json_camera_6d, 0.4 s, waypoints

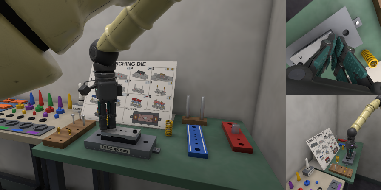R -119 95 594, -1 97 25, -40 -23 89, 4. Base. Camera 1114, 0 -97 -24
{"arm": {"position": [-0.119, 0.095, 0.594], "rotation": [-0.915, 0.096, -0.391, -0.402, -0.232, 0.886], "gripper": 0.004}, "base": [0.000, 0.000, 0.000]}

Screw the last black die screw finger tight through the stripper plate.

{"arm": {"position": [-0.119, 0.096, 0.594], "rotation": [-0.891, -0.116, 0.439, 0.454, -0.223, 0.863], "gripper": 0.000}, "base": [0.000, 0.000, 0.000]}
